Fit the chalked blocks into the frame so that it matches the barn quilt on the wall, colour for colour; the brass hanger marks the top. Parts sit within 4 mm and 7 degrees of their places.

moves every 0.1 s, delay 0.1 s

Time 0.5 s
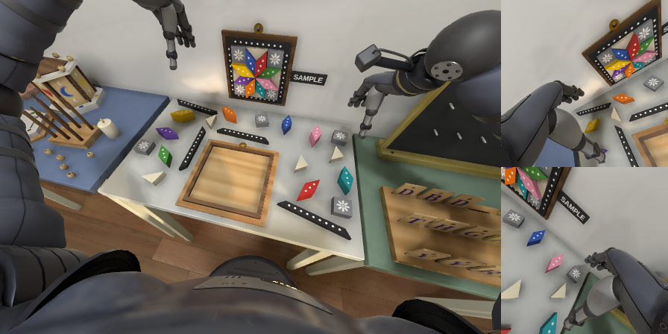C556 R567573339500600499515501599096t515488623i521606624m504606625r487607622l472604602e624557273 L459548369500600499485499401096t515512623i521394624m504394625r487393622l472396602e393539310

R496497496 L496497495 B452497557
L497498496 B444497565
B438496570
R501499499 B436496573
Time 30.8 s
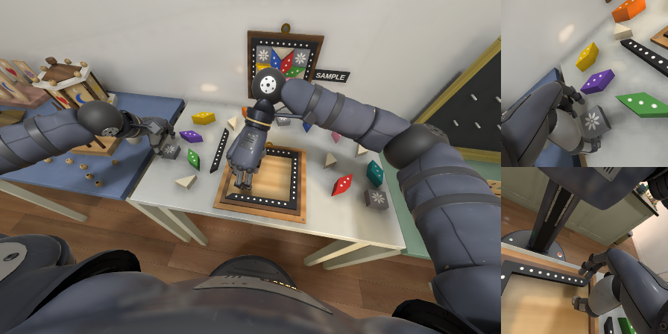C555 R499599314500600497447497415037t515521624i524573626m507573625r490540566l478540559e579565308 L430610350500600500480500402045t515494624i515412626m506456574r490460566l479461560e366554272

R476499537501532500500e494492503
R476500537501532500500
R476501537501532500500
R476503537501532500500
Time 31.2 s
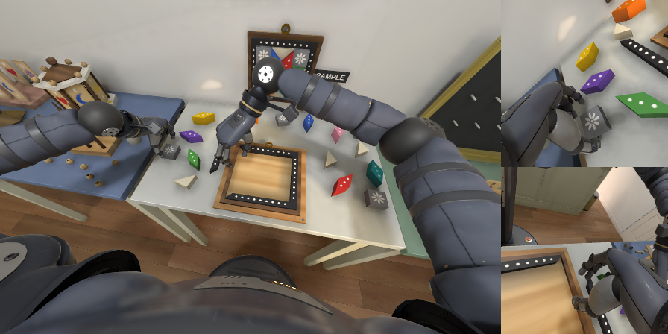C555 R487598332499600498411498454037t515521624i524573626m507573625r490540566l478540559e575562310 L430610350500600500480500402045t515494624i515412626m506456574r490460566l479461560e366554272

R476504537501532500500
R477507537501532499500
R478510535501530499500e484491504
R482519526502523500500
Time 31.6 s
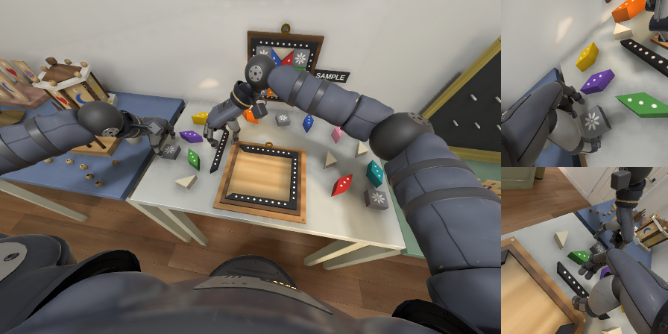C555 R479600346500600498400499493037t515521624i524573626m507573625r490540566l478540559e570561311 L430610350500600500480500402045t515494624i515412626m506456574r490460566l479461560e366554272

R489526516502514500500
R495527507501507500500
R499521502
R500512499
